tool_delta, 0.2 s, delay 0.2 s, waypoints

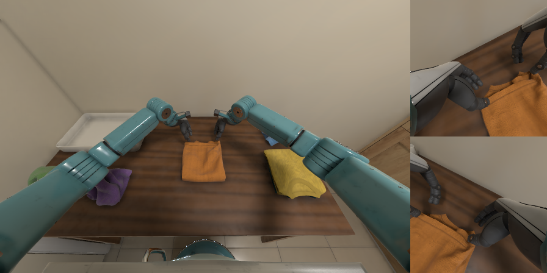R 57 495 446, -34 90 -26, 0 28 96, 33, tips 15 23 125, 21 71 125, 4 71 125. L -77 495 436, 34 91 -26, 0 -28 -96, 33, tips 15 -23 124, 21 -71 125, 4 -71 125. Base. Head 0 49. Camera 1353, 0 75 66, 100 0 0

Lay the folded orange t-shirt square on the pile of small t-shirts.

R510487472485501495501t500500500i499501500m500500500 L509512474515501506499t500500500i500500500m500500500 B501500500 E501500
